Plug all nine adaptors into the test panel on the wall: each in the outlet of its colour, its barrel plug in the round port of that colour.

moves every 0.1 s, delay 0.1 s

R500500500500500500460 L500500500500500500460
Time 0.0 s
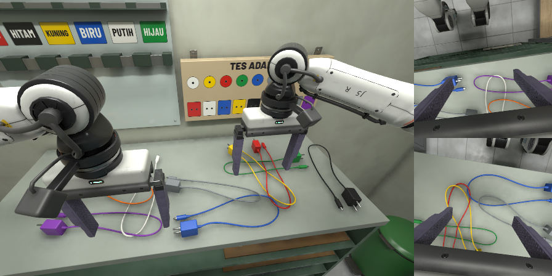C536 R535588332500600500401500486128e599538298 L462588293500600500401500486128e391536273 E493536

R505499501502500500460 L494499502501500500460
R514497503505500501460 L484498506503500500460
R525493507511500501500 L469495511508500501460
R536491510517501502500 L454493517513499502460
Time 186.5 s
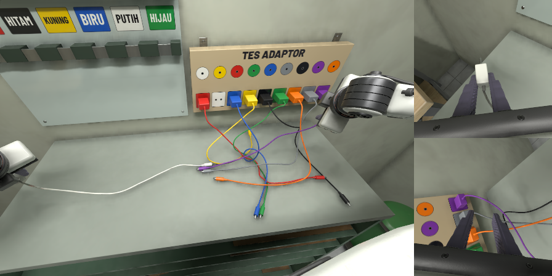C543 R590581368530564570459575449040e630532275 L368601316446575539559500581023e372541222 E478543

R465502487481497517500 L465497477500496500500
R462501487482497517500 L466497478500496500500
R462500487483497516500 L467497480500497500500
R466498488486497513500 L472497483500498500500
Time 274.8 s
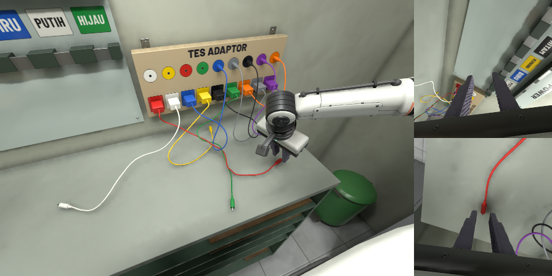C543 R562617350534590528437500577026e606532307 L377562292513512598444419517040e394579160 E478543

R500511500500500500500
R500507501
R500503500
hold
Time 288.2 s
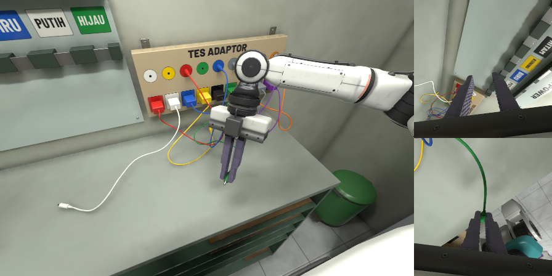C543 R511596316487593467584493446011e592540316 L377563292513512598444419517040e395579160 E478543

R489483521505529494500
R490483522505529495500e495486502
R491483522506530496500e496483501
R492482522506530497500
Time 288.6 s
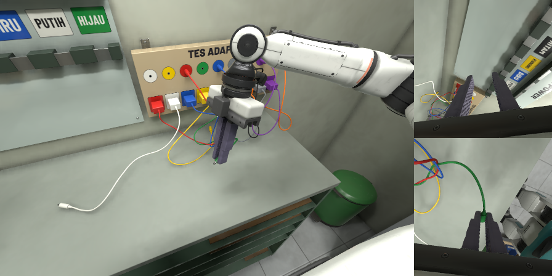C543 R506588325484597481552492415011e588534318 L377563292513512598444419517040e395579160 E478543

R493480523506529499500
R495479524506529500500
R496478524506530501500
R497476525506529502500
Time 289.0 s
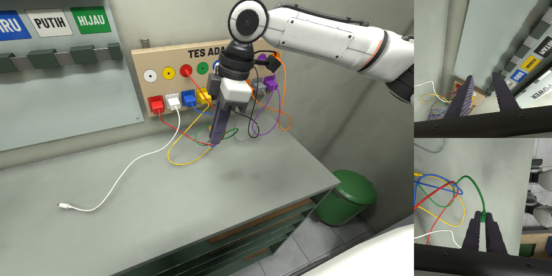C543 R503580335481598497510499400011e587528318 L377563292513512598444419517040e395579160 E478543

R498474527507529503500
R499474529507529504500e498485498
R499474532507528505500
R498475534507527507500
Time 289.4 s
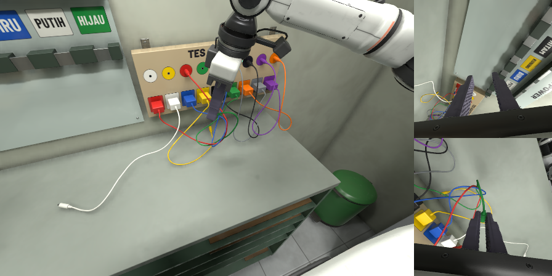C543 R502569347480597516465508406011e586523318 L377563292513512598444419517040e395579160 E478543

R498478536507527508500
R498483539507527509500
R497489540508526510500
R497493541508525511500e494499502
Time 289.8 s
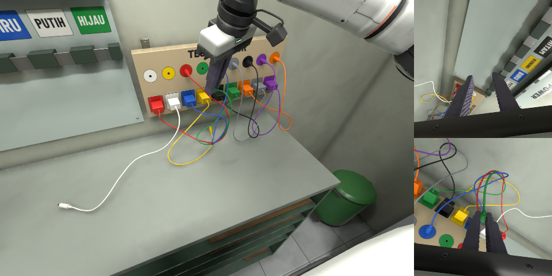C543 R501559363479592534430510430011e583519318 L377563292513512598444419517040e395579160 E478543

R497496541508523512500e495500502
R496498538507518510500
R495502533505513508500
R495504526503507505500
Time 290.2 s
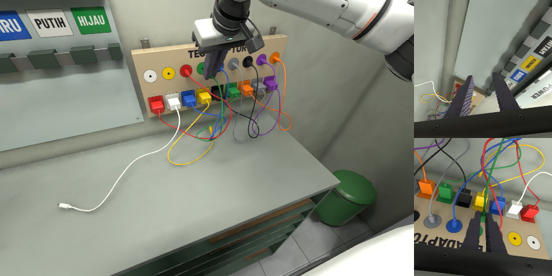C543 R499557381479584550409503458011e580520319 L377563292513512598444419517040e395579160 E478543

R495506518
R497504508501500500500
R499502502
hold
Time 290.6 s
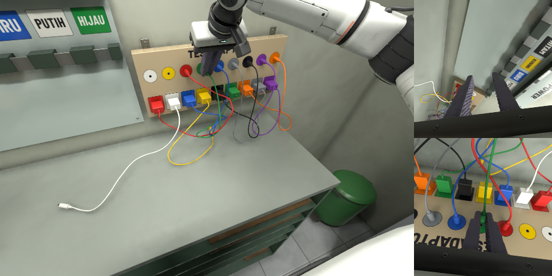C543 R497559389479582554407500464011e577522320 L377563292513512598444419517040e395579160 E478543

hold
hold
R500499502
R499499505499500500500
R498500506
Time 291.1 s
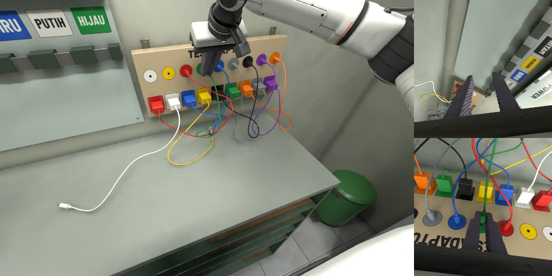C543 R497559390479582554407500464011e577522320 L377563292513512598444419517040e395579160 E478543

R497500505
R497500505
R498499506
hold
